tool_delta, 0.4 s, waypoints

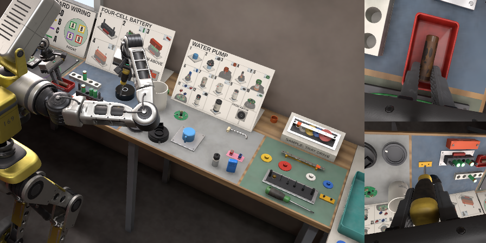R -112 1085 1453, -15 94 30, -96 -20 17, 29. L -452 1361 1733, 31 94 -14, -44 1 -90, 18. Base. Camera 1381, 7 67 74, 99 -11 0

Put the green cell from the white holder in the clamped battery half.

R500500500500500500471 L500500500500500500515 B500500500
